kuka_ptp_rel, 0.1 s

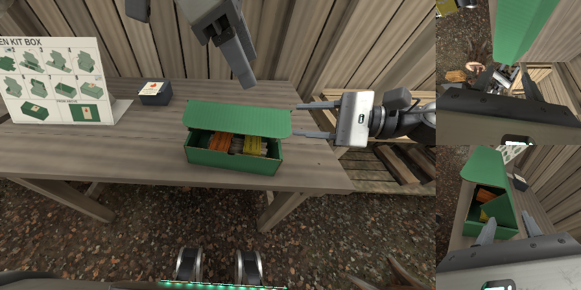R joints 50 86 -58 123 -36 31 -112, 413 -188 981, 41 85 -33, 74 -10 67, 54. L joints 108 26 -69 106 -71 80 -12, 365 -33 1123, 13 -52 -85, 97 -9 20, 60. Torso joints 339. Base. Head 3 48. Camera 117 4 1210, 66 3 -75, 4 -100 0

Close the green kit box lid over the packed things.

R: PTP_REL {A1 0.61, A2 -1.59, A3 -0.39, A4 0.37, A5 -3.05, A6 -0.78, A7 2.11}
L: PTP_REL {A1 0.06, A2 0.00, A3 0.02, A4 0.10, A5 0.00, A6 0.00, A7 0.10}
